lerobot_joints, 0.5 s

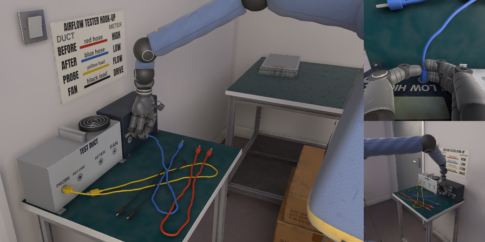R joints 96 19 -125 74 -58 14 44, 920 -130 55, 3 3 -100, -24 97 3, 6, tips 0 -17 158, 15 7 161, -15 15 161. Torso joints 750. Camera 16 696 685, 59 -69 -42, -76 -65 1
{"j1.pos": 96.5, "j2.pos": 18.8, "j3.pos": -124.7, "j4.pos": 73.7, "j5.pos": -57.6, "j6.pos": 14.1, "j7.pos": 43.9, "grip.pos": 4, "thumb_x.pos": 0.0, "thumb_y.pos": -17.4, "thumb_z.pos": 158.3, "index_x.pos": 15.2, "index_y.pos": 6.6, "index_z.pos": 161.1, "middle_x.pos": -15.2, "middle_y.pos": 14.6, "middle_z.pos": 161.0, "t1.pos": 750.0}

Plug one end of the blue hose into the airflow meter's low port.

{"j1.pos": 95.8, "j2.pos": 17.1, "j3.pos": -125.5, "j4.pos": 70.0, "j5.pos": -57.1, "j6.pos": 15.9, "j7.pos": 42.6, "grip.pos": 0, "thumb_x.pos": 0.0, "thumb_y.pos": -3.3, "thumb_z.pos": 151.0, "index_x.pos": 15.2, "index_y.pos": -6.4, "index_z.pos": 153.1, "middle_x.pos": -15.2, "middle_y.pos": 1.1, "middle_z.pos": 153.8, "t1.pos": 753.6}
